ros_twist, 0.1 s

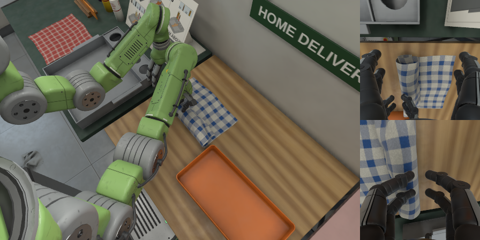R 436 93 79, -17 0 -99, -99 -3 17, 17, tips 18 -16 147, 18 17 147, -18 17 147, -18 -16 146. L 493 242 104, 0 0 -100, 100 2 0, 126, tips 18 75 147, 18 -74 146, -18 -74 146, -18 74 147. Base. Camera 241 -309 840, 20 42 -89, 82 -57 -8

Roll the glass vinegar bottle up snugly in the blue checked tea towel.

right_twist: {linear: {x: -0.004, y: 0.001, z: -0.003}, angular: {x: 0.00, y: 0.00, z: 0.00}}
right_gripper: {position: 0.017}
right_thumb: {thumb_x: 0.000, thumb_y: 0.000, thumb_z: 0.000}
right_index: {index_x: 0.000, index_y: 0.000, index_z: 0.000}
right_middle: {middle_x: 0.000, middle_y: 0.000, middle_z: 0.000}
right_ring: {ring_x: 0.000, ring_y: 0.000, ring_z: 0.000}
left_twist: {linear: {x: 0.000, y: 0.000, z: 0.000}, angular: {x: 0.00, y: 0.00, z: 0.00}}
left_gripper: {position: 0.126}
left_thumb: {thumb_x: 0.000, thumb_y: 0.000, thumb_z: 0.000}
left_index: {index_x: 0.000, index_y: 0.000, index_z: 0.000}
left_middle: {middle_x: 0.000, middle_y: 0.000, middle_z: 0.000}
left_ring: {ring_x: 0.000, ring_y: 0.000, ring_z: 0.000}
cmd_vel: {linear: {x: 0.000, y: 0.000}, angular: {z: 0.00}}
